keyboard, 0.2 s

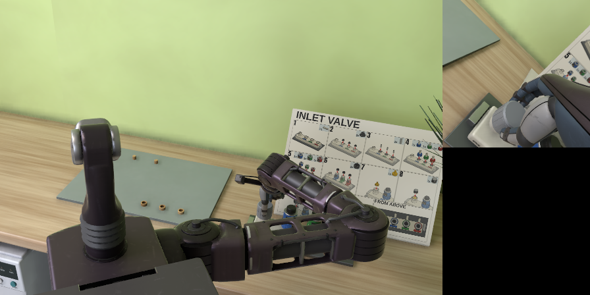R 152 790 1043, -3 100 -1, 21 1 98, 32, tips 12 16 104, 20 61 105, 5 61 105, -9 36 47, -18 35 43. Base. Camera 877, 2 51 86, 100 -5 0

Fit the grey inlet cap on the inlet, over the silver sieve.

> e8 x15
